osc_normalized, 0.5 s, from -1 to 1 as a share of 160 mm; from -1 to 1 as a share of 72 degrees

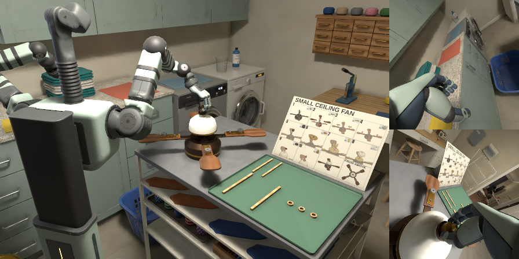R 474 -361 232, 1 0 -100, -27 -96 0, 20, tips 14 21 105, 18 53 105, 3 53 106, -10 47 102. L 427 330 282, 0 0 -100, -99 -17 0, 48, tips 13 -9 104, 17 -70 106, 4 -70 105, -10 -71 103. Base. Camera -764 -667 712, 87 25 -42, 27 -96 -1

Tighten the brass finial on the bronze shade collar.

[-0.002, 0.005, 0.002, 0.000, 0.000, 0.000, 0.45, 0.016, -0.043, 0.008, 0.007, 0.034, 0.005, -0.001, 0.043, 0.014, 0.000, 0.008, 0.000, -0.002, 0.002, 0.000, 0.000, 0.000, 0.000, -0.20, 0.000, 0.000, 0.000, 0.000, 0.000, 0.000, 0.000, 0.000, 0.000, 0.000, 0.000, 0.000, 0.000, 0.000, 0.001]
